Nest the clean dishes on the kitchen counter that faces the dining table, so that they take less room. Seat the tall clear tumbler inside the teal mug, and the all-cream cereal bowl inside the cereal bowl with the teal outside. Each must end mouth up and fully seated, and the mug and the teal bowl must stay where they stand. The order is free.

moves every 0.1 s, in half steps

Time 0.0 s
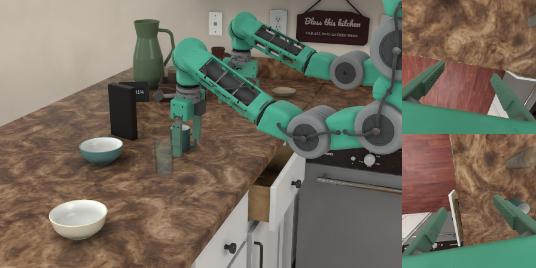C520 R528636707494600496402495521104e606594655 L488636612496599511543492590104e561603549

hold
R497502497498504501500 L498496500501500504500
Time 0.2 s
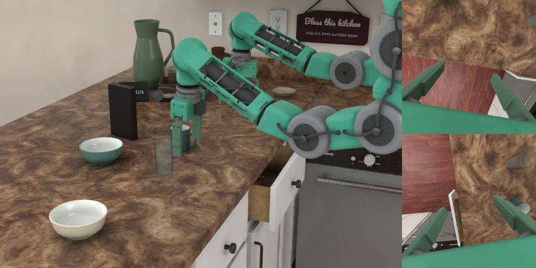C520 R528636707494600496402495521104e606594655 L488636612496599511543492590104e561603549

R492504492495508505500 L498492500505500512500
R485510486491516510500 L497486497509500523500
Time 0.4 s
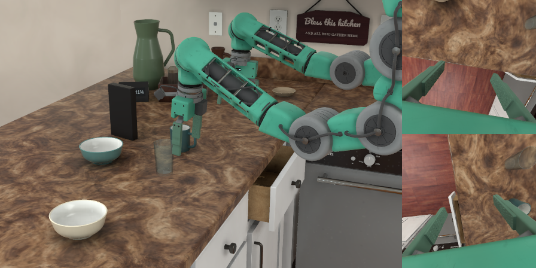C520 R526636706492599494403493524104e606594655 L488635612491599513543492590104e562604548

R481514479488524515500 L495480497512500532500
R476518473485530517500 L495474497513500536500
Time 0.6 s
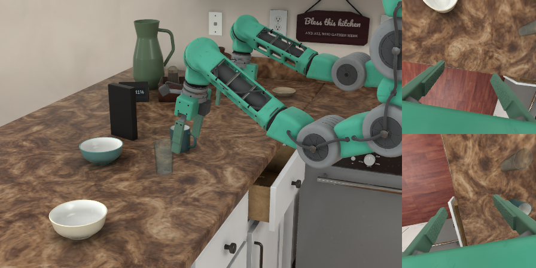C520 R524638704486599491406490533104e607595654 L487633611480596518544493589104e566608545

R474516473483532518500 L495472497515500539500
R471516474483532518500 L495472497515500539500
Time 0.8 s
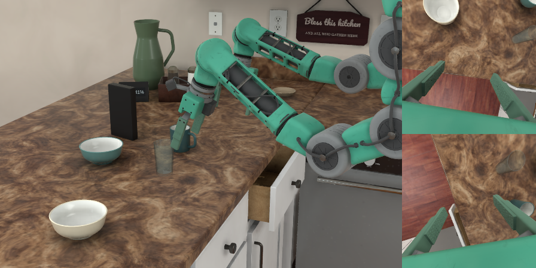C520 R522640701479597487411486544104e609597653 L487630611467592522545494589104e571611542

R473516475485530519500 L495470497515500539500
R471516474485530519500 L493468496515500539500
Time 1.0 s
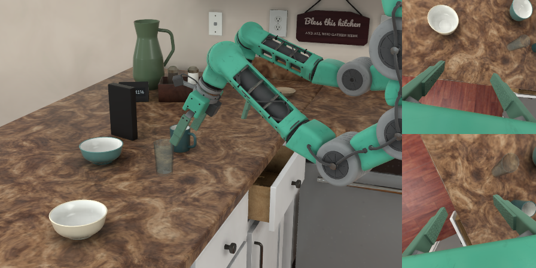C520 R519641698471595485417483554104e611599652 L486627611456586527546496589104e576615538

R473516475483530518500 L495470497515500539500
R473516477483532518500 L495468497515500539500
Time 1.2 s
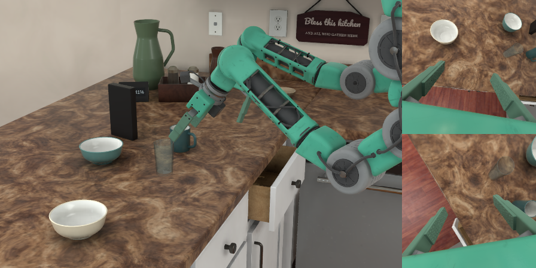C520 R516643696464592483425482563104e613600651 L485624610445577531546497589104e580618535

R473516477485530519500 L497468497515500537500
R473514477485530519500 L497470497514500534500
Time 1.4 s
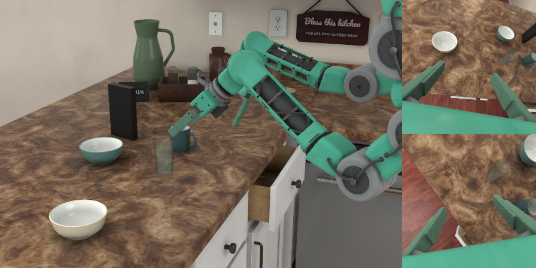C520 R513644694456588482433481571104e615603649 L485620610436568535546498589104e585620531

R473514477485530519500 L499478498510500527500
R473514477483530516500 L499486498506500518500
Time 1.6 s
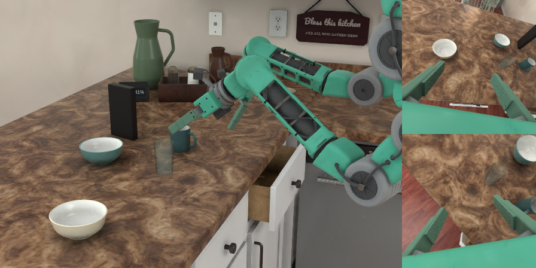C520 R511646692449584483442481579104e618605647 L485618610430562537547500588104e589622528

R473514477483530518500
R472512479483530518500
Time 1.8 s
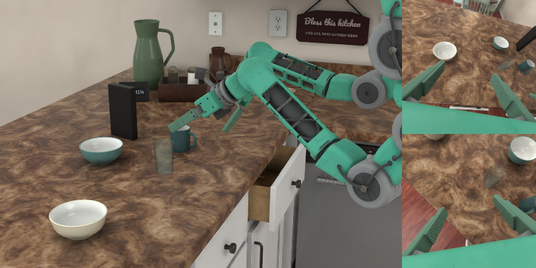C520 R508647689443580484451483586104e620606645 L485618610429560537547500588104e590622526

R474516479485532519500
R474514479485532519500 L500500500
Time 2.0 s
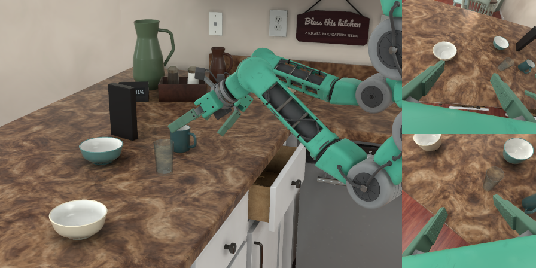C520 R506648687436576486462485591104e622608643 L485618610429560537547500588104e590622526

R474514479485532519500
R476514480483530518500
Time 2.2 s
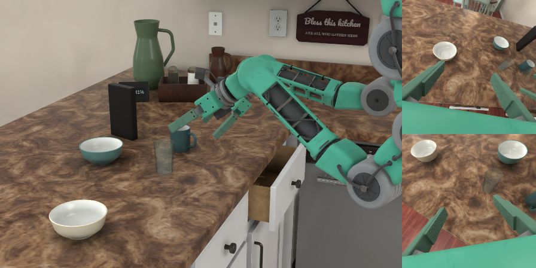C520 R503650685430571489473488595104e625610640 L485618610429560537547500588104e590622527

R474512481483530518500
R476514481485530519500
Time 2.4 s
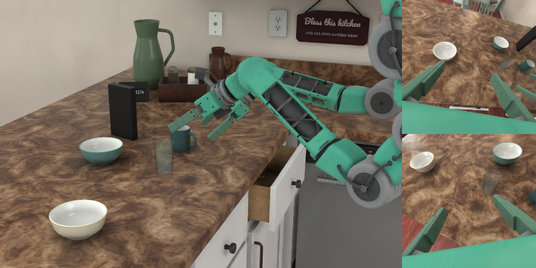C520 R501651683425566493483492598104e627611638 L485618610429560537547500588104e590622527

R476514481485530519500
R479512484485526517500
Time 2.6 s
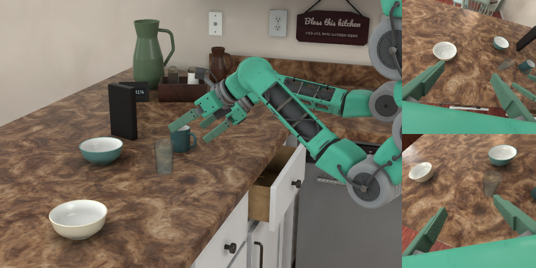C520 R498652682421561497494496600104e630613636 L485618610429560537547500588104e590622527

R485510488489520512500
R489504493494514509500
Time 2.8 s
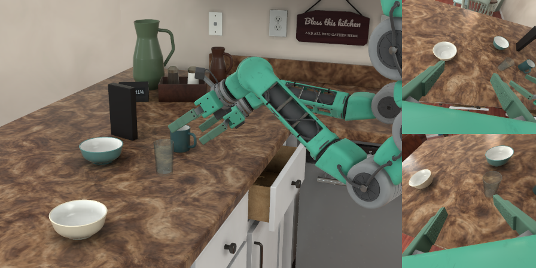C520 R497653681419558500500500600104e631613635 L485618610429560537547500588104e590622527

hold
hold
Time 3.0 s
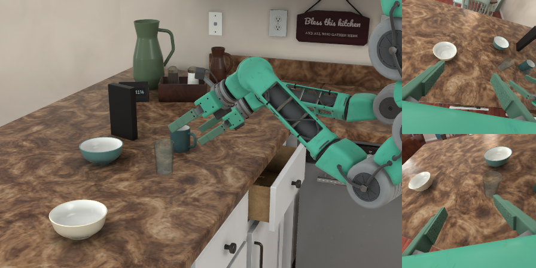C520 R497653680418557501502500600104e632614634 L485618610429560537547500588104e590622527

hold
hold
B501499500
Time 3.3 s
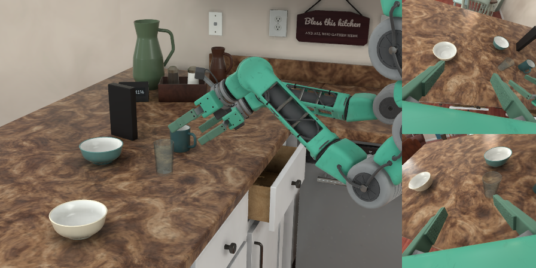C520 R497653680418557501502500600104e632614634 L485618610429560537547500588104e590622527

B509495500
B523487500
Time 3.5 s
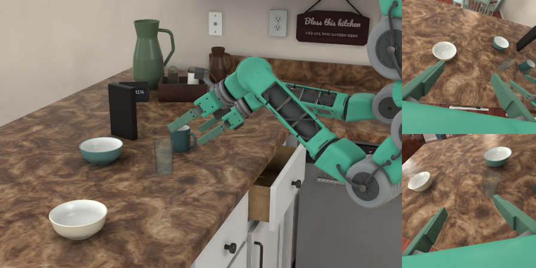C520 R496654682418557501502500600104e631614635 L484618611429560537547500588104e589622528

B537479500
B545474500
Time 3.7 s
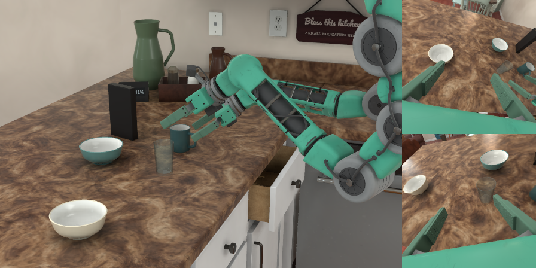C520 R489653690418557501502500600104e626614642 L478618619429560537547500588104e584622534

B547473500
B542476500
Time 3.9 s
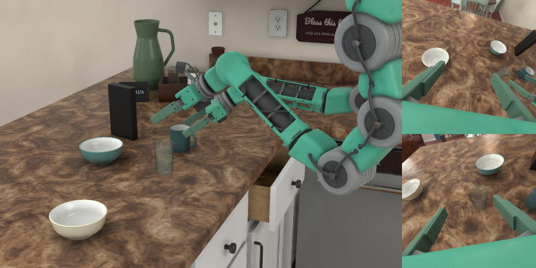C520 R482653699418557501502500600104e619614650 L471618628429560537547500588104e577622543

B532482500
B516491500
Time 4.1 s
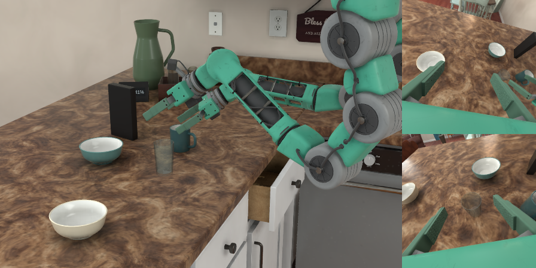C520 R478653705418557501502500600104e614614657 L466618634429560537547500588104e572622549

hold
hold
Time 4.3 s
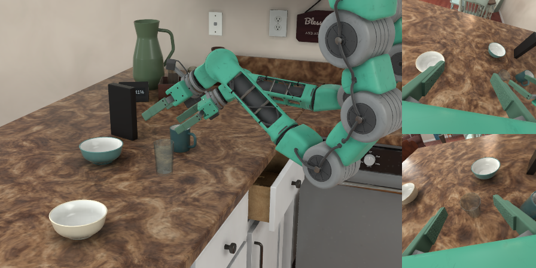C520 R478653704418557501502500600104e613614659 L466618634429560537547500589104e571622551

hold
hold
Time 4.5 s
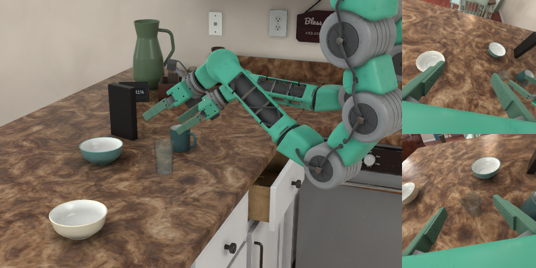C520 R478653704418557501502500600104e613614658 L466618633429560537547500588104e571622550

hold
hold
R496512501
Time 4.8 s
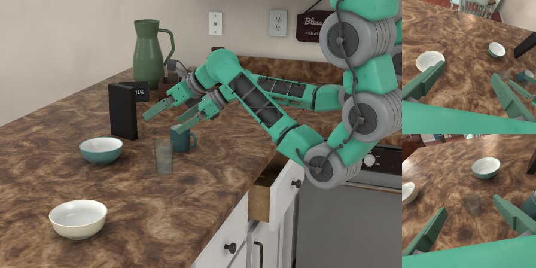C520 R478653704418557501502500600104e613614658 L466618633429560537547500588104e571622550

R487526501
R475548500
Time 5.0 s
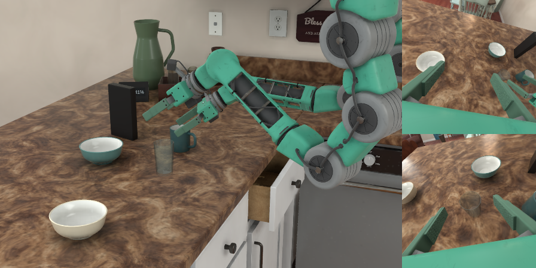C520 R477657704418557501502500600104e612614658 L466618633429560537547500588104e571622550

R463562501
R454564501
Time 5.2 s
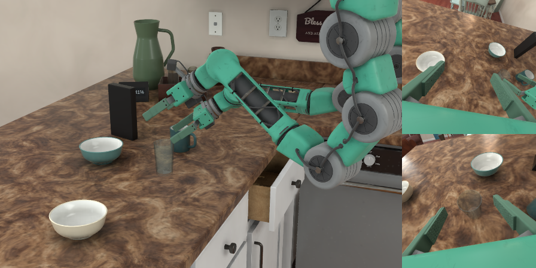C520 R473663704418557501501500600104e609615660 L466618633429560537547500589104e571622550

R450554502
R454538501
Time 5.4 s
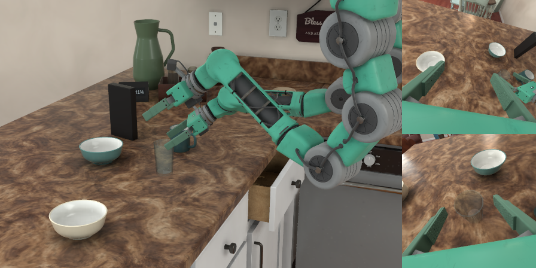C520 R468668705418557501502500600104e604615662 L466618633429560537547500589104e571622550

R465526501
R475520500
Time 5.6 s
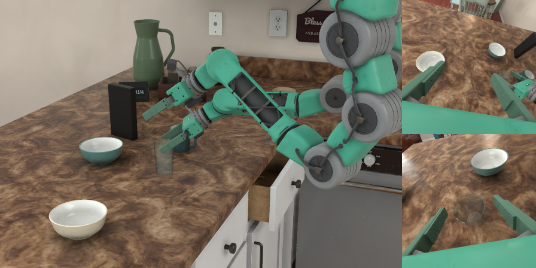C520 R464670705418557501502500600104e601615664 L466618633429560537547500589104e571622550

R482518499
R488510499
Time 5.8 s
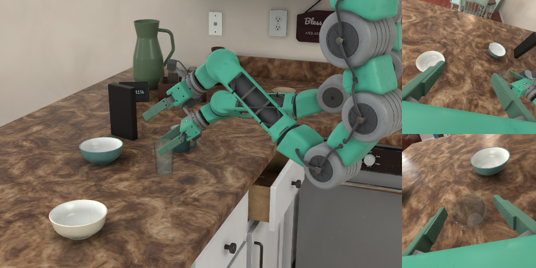C520 R463672705418557501502500600104e598615664 L466618633429560537547500588104e571622550

hold
hold
hold
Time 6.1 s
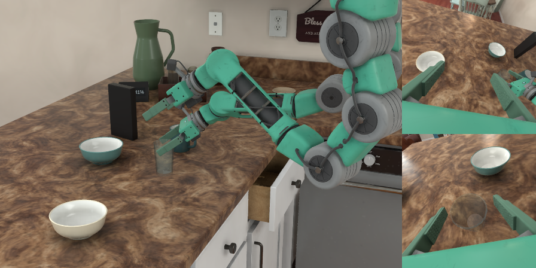C520 R462672705418557501502500600104e598615665 L466618633429560537547500588104e571622550

hold
R500500500500500500460
R500500500500500500460
R500500500500500500460
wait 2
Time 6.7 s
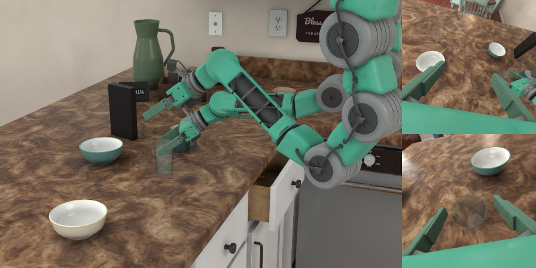C520 R462672705418557501502500600101e598615665 L466618633429560537547500588104e571622550

R500500500500500500460
R500500500500500500460
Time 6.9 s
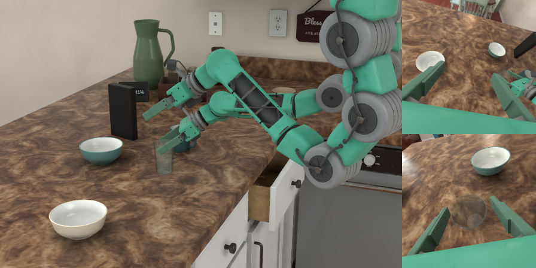C520 R462672705418557501502500600085e598615665 L466618633429560537547500588104e571622550

R500500500500500500460
R500500500500500500460
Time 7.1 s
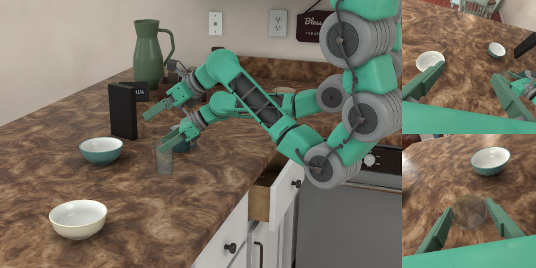C520 R462672705418557501502500600070e598615665 L466618633429560537547500588104e571622550

R500500500500500500490
R500500500500500500490
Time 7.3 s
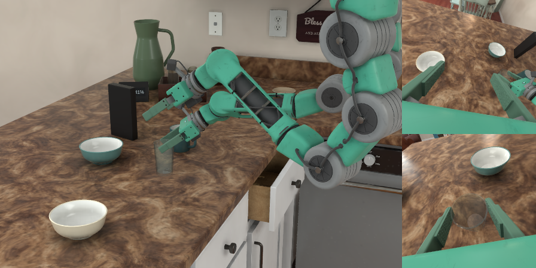C520 R462672705418557501502500600070e598615665 L466618633429560537547500588104e571622550

R500500500500500500490
hold
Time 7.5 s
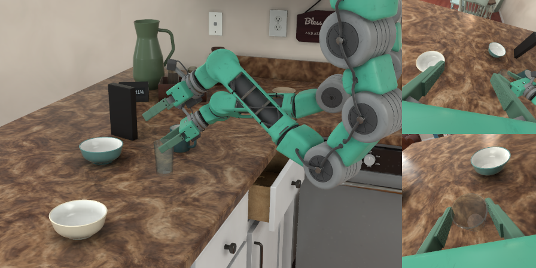C520 R462672705418557501502500600069e598615665 L466618633429560537547500588104e571622550

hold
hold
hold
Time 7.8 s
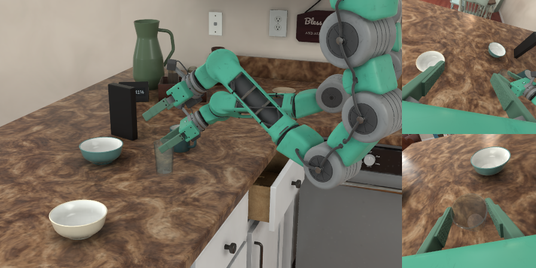C520 R462672705418557501502500600069e598615665 L466618633429560537547500588104e571622550

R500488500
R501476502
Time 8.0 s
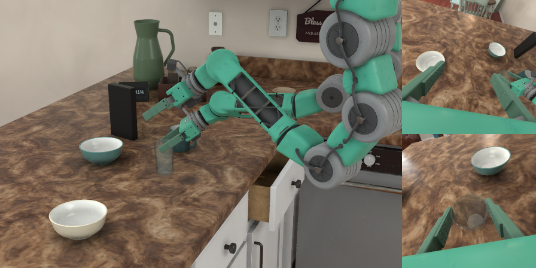C520 R463671704418557501502500600069e598615665 L466618633429560537547500588104e571622550

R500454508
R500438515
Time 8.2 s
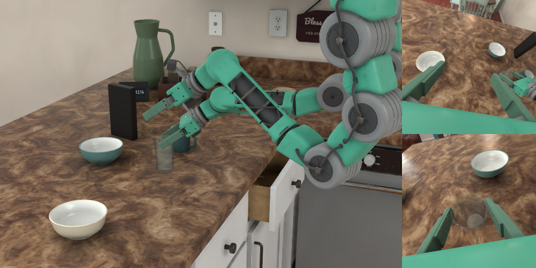C520 R463667705418557501502500600070e598614664 L466618633429560537547500588104e571622550

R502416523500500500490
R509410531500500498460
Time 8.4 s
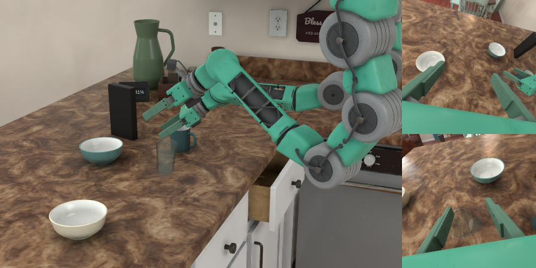C520 R463658708418557501502500600070e599613665 L466618633429560537547500588104e571622550

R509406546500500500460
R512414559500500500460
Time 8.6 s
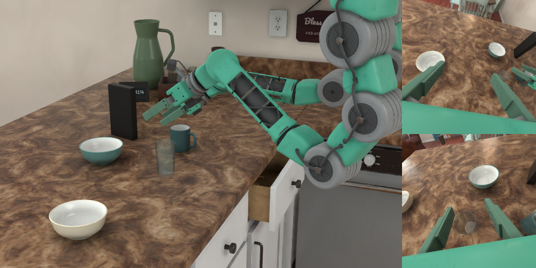C520 R464649712418557502502500600063e599611665 L466618633429560537547500588104e571622550

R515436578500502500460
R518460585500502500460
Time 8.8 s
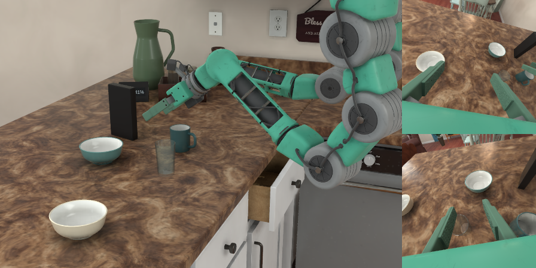C520 R466643720418557502503500600053e598609668 L466618633429560537547500588104e571622550

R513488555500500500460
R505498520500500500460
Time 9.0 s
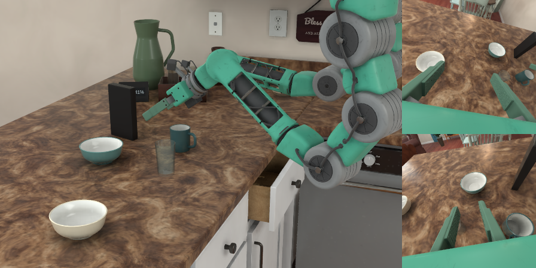C520 R467642725418557502502500600036e597608670 L466618634429560537547500588104e571622550

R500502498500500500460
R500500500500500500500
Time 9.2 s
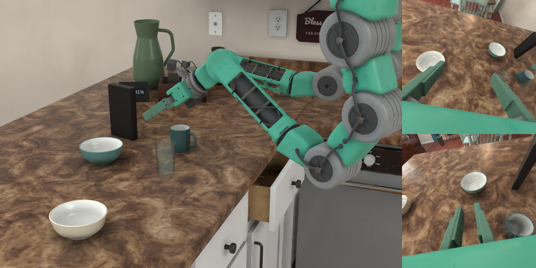C520 R467642725418557502502500600018e597608670 L466618633429560537547500588104e571622550

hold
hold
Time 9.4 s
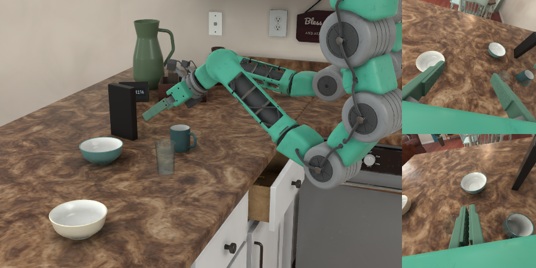C520 R467642725418557502502500600000e597608670 L466618633429560537547500588104e571622550

hold
R504506493500500500540
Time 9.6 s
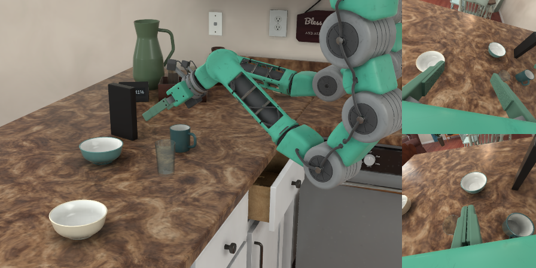C520 R467642725418557502502500600000e597608670 L466618633429560537547500588104e571622550

R508514484500500500540
R519530466500500500540
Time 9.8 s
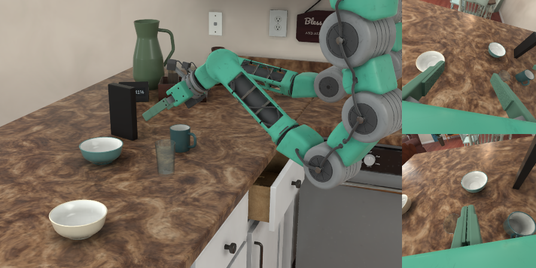C520 R468644723418557502502500600001e598608670 L466618633429560537547500588104e571622550

R527542451500500500540
R535554437500498500540
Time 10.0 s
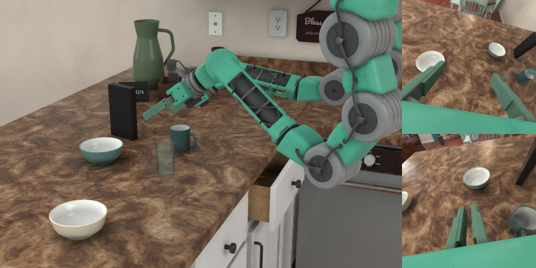C520 R471648718418557502502500600016e601610667 L466618633429560537547500588104e571622550

R536560431500498500540
R538560433500500500540
